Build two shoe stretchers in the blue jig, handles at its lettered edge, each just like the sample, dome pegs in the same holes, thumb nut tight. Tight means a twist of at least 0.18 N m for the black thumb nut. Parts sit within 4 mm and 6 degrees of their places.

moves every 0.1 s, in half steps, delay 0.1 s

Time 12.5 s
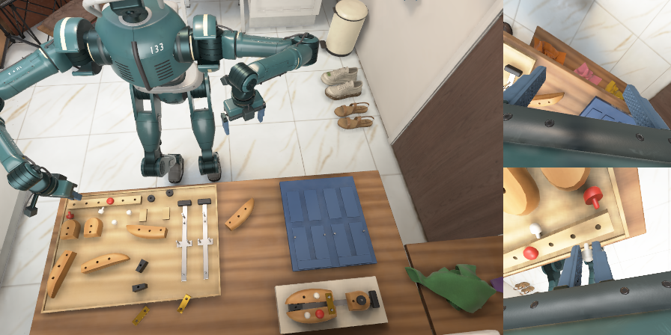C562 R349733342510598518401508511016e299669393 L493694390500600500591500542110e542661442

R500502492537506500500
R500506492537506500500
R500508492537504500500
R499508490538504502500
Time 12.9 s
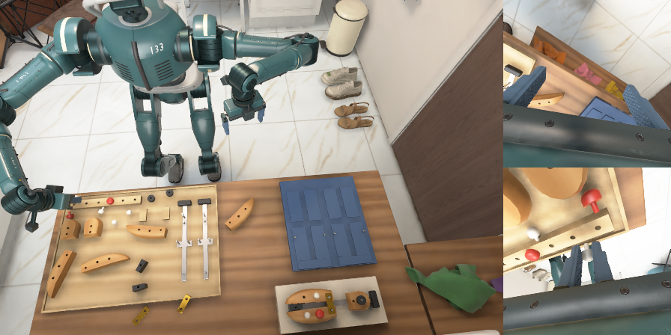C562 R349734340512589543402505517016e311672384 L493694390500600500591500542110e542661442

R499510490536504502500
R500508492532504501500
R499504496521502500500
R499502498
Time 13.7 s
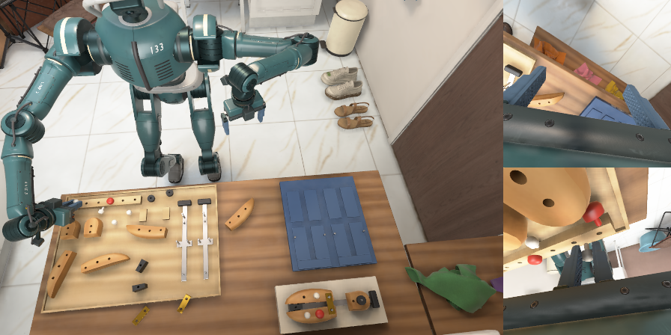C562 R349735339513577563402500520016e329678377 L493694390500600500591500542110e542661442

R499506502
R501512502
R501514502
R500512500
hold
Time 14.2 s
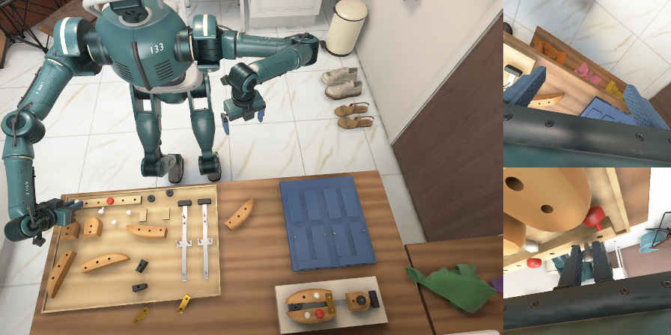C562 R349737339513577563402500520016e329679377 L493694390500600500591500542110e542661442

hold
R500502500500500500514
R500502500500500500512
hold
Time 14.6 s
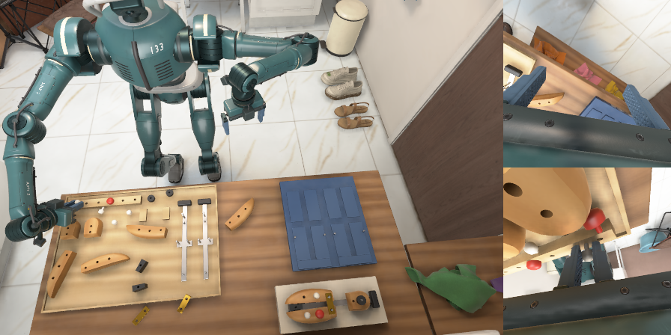C562 R349738339513577563402500520021e329679377 L493694390500600500591500542110e542661443

hold
R500498500498500501500
R500492500488500501500
R499484498478500504500
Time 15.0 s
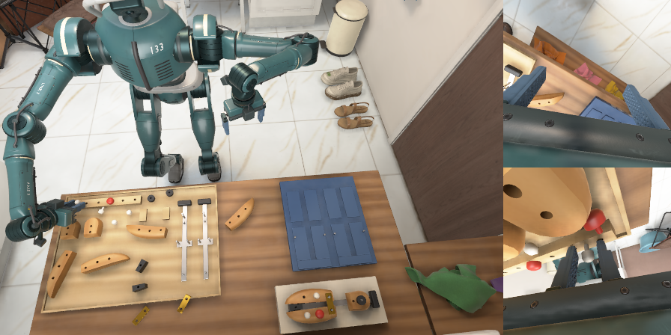C562 R349738339512578562402500520028e326678378 L493694390500600500591500542110e542661443

R499476498471500506500
R499474498467500507500
R499470498464500506500
R498464499466502505500
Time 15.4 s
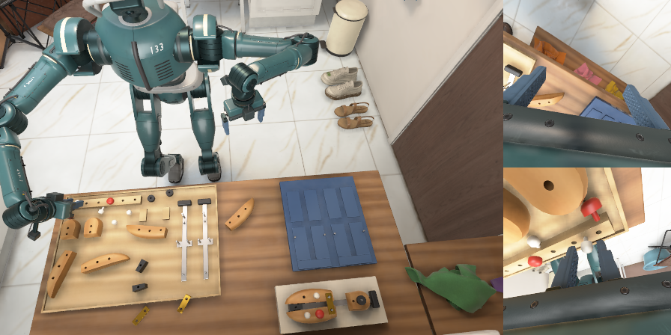C562 R349733339508590543402500520028e312671384 L493694390500600500591500542110e542661443

R484442511475504507500
R464428527481510507524
R435446550484518509500e420466571
R413478568484524509500e409480595
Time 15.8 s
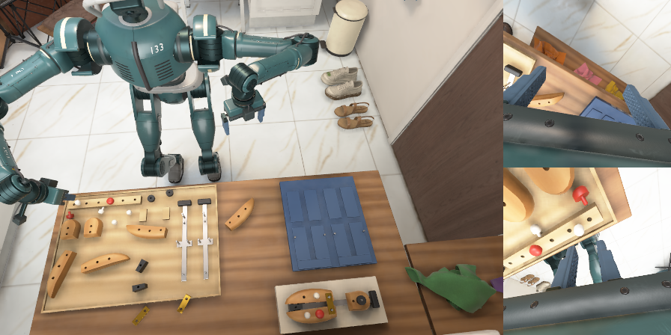C562 R344721342505597525403499525033e298663394 L493695390500600500591500542110e542661443

R404496577482528509500
R402500578482528509500
R404500577481528507500
R407500574481528507500
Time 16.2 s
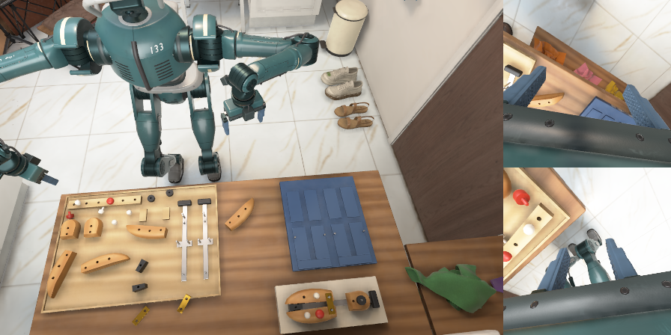C562 R324720358502599511410497544052e281664419 L493694390500600500591500542110e542661443

R422500562485522504500
R442500546488516503500
R469502523
R490500507499504502500
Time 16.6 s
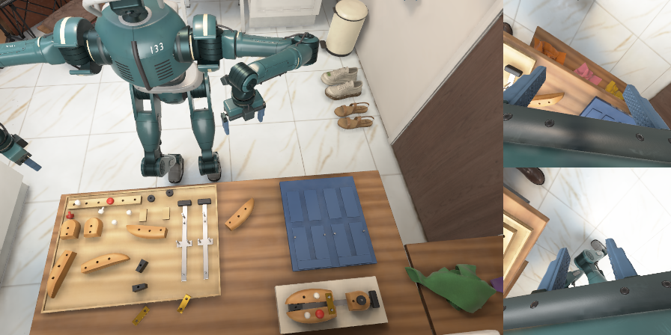C562 R309720370501600500418501557052e275667438 L493694390500600500591500542110e542661443

R498500501
hold
hold
B502503505
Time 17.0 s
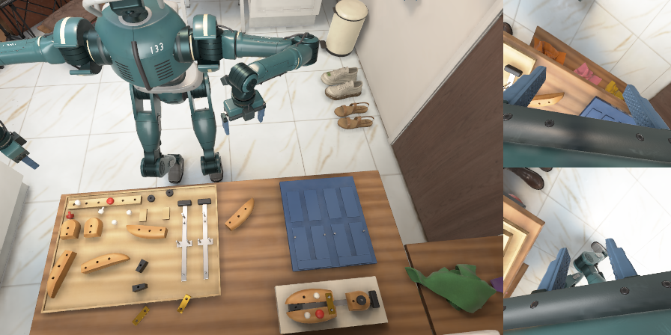C562 R308720370500600500418500558052e275667438 L493694390500600500591500542110e542661443

B507508515
B512514526
B516519536
B520524546
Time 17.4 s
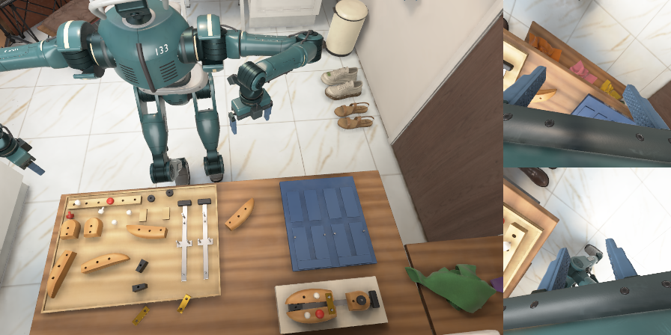C562 R320720360500600500415500552052e283667425 L503694392500600500588500548110e549661448

B524529554
B527533561
B529536567
B530539571
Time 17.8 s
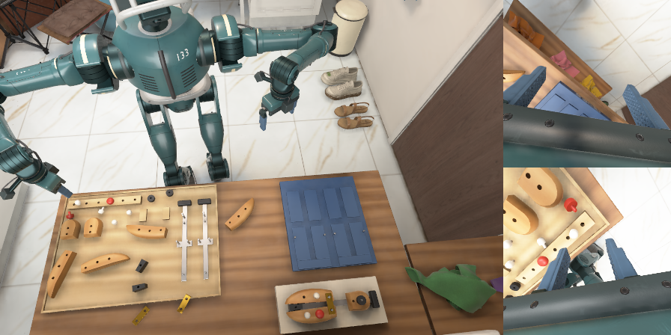C562 R354720336500600500407500537052e306667394 L528694400500600500578500563110e564661462

B531540573
B532540574
B531540574
B530539571
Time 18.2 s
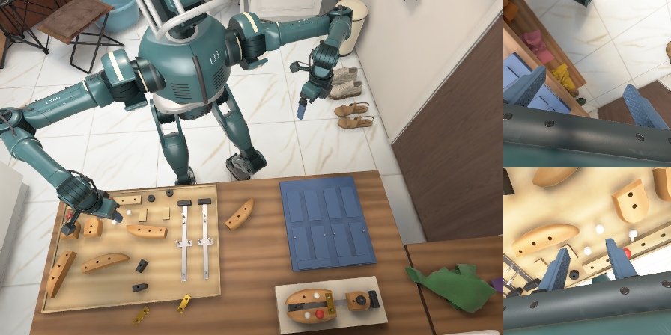C562 R401720316500600500401500516052e341667362 L557694415500600500563500578110e579661484

B528536567
L500500500500498500500 B526532561
B523529554
B520524545
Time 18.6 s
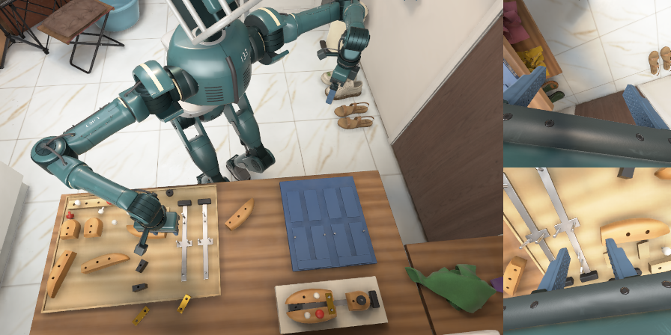C562 R442720307500600500400500498052e376667342 L579695433500600500547500588110e588661505

B516519536
B512513526
B507508515
hold
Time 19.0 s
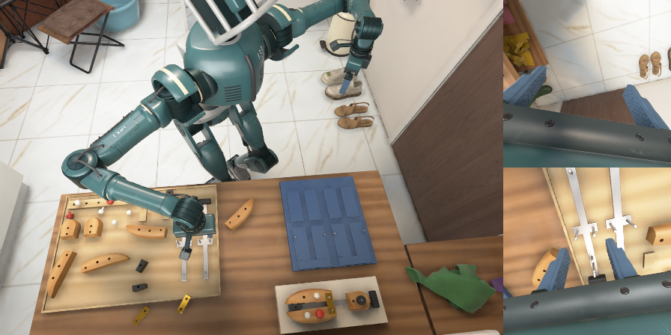C562 R462720306500600500401500490052e392667335 L588695442500600500540500592110e591661514

hold
hold
hold
hold
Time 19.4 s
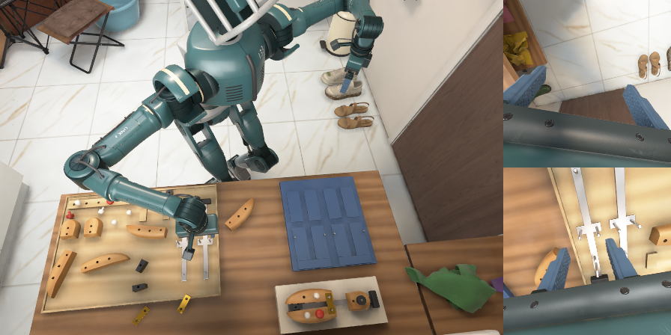C562 R462720306500600500401500490052e392667335 L587695442500600500540500592110e591661514

R511512501
R517524501
R515530502
R506528500
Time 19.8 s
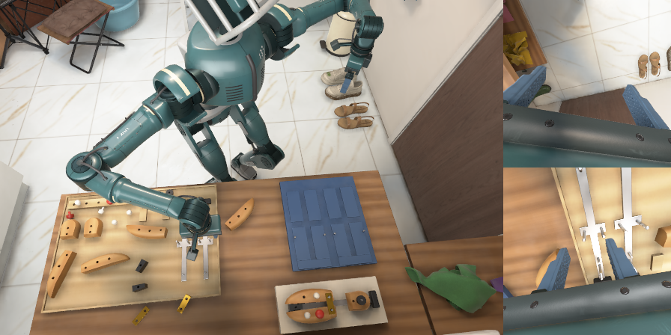C562 R464724306500600500401500490052e394667334 L588695442500600500540500592110e591661514

R500520500
R500508500
hold
hold
hold
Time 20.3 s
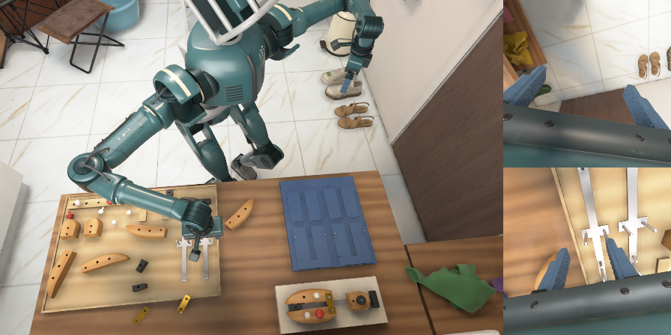C562 R465727306500600500401500490052e394667333 L587695442500600500540500592110e591661514

R485514500
R475532501500502500500
R478546502502504499500
R492550502
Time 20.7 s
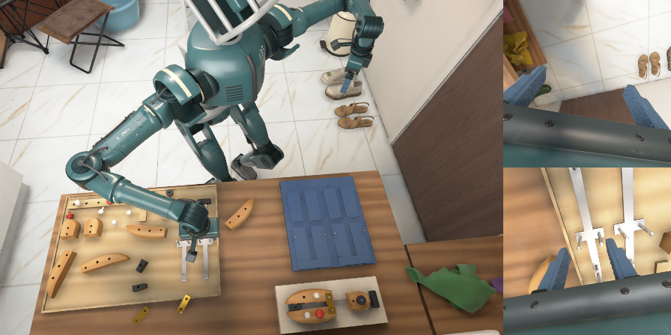C562 R461732306500600500400500491052e392668335 L587694442500600500540500592110e591661514

R498552501
R500546500
R500530500
R502514499
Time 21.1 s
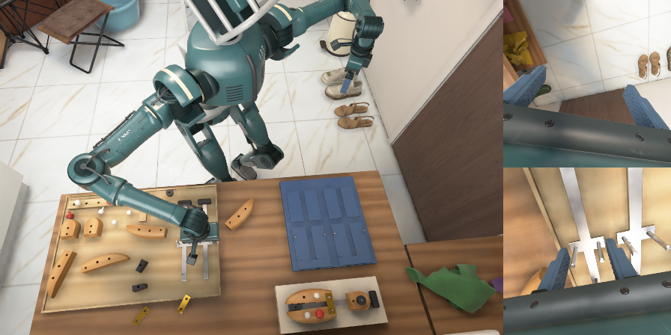C562 R461741306500600501400500491052e393669334 L587694442500600500540500592110e591661514

hold
R500500500
R500500500500500500460
R500500500500500500460
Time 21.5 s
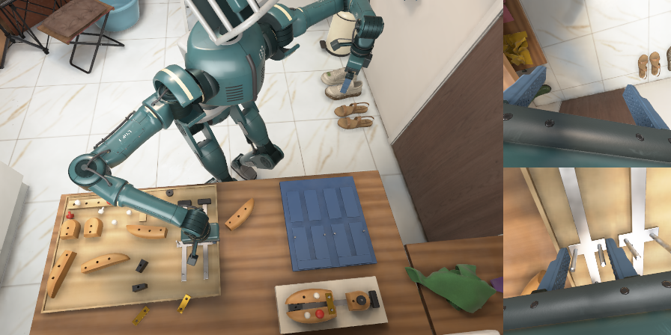C562 R461742306500600500400500491049e393669334 L587695442500600500540500592110e591661514

R500500500500500500460
R500500500500500500460
R500494500
R500468500
